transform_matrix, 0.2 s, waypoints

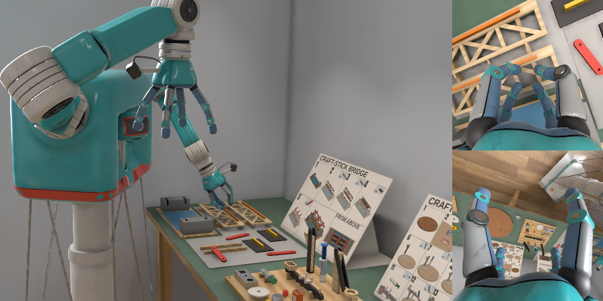R 310 -371 480, 0 0 -100, 0 100 0, 126, tips 0 -73 123, 72 0 123, 0 72 123, -72 0 123. L 298 530 81, 47 15 -87, 70 -66 27, 30, tips 0 22 123, 21 0 123, 0 -21 123, -21 0 123. Base. Camera 541 -1416 633, -12 98 -18, 99 13 2
right matrix: -1.000 0.000 -0.002 0.310 0.000 1.000 0.001 -0.371 0.002 0.001 -1.000 0.480; gripper: 0.126; thumb: 0.000 -0.073 0.123; index: 0.072 0.000 0.123; middle: 0.000 0.072 0.123; ring: -0.072 0.000 0.123
left matrix: 0.538 0.698 0.473 0.298 0.733 -0.664 0.146 0.530 0.417 0.268 -0.869 0.081; gripper: 0.030; thumb: 0.000 0.022 0.123; index: 0.021 0.000 0.123; middle: 0.000 -0.021 0.123; ring: -0.021 0.000 0.123
base: 0.000 0.000 0.000

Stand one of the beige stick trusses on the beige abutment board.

right matrix: -1.000 0.000 -0.001 0.309 0.000 1.000 0.001 -0.371 0.001 0.001 -1.000 0.480
left matrix: 0.486 0.723 0.492 0.286 0.761 -0.626 0.169 0.540 0.430 0.292 -0.854 0.074; index: 0.022 0.000 0.123; middle: 0.000 -0.022 0.123; ring: -0.022 0.000 0.123
